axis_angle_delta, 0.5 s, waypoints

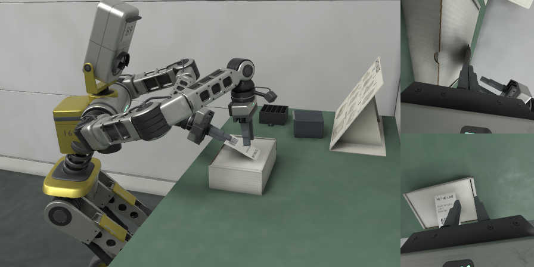R 522 -278 172, 11 -3 -99, -33 -94 -1, 32. L 465 -173 129, 87 -30 -38, 36 -12 92, 0. Base. Camera 402 -1390 661, -2 92 -39, 100 0 -4

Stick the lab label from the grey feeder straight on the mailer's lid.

right position: 3.9 6.2 -4.8; rotation: -0.67 0.73 0.17 0.5
left position: 0.0 -0.1 -3.1; rotation: -0.32 -0.95 -0.01 4.4; gripper: 0.0
base: 0.0 0.0 0.0
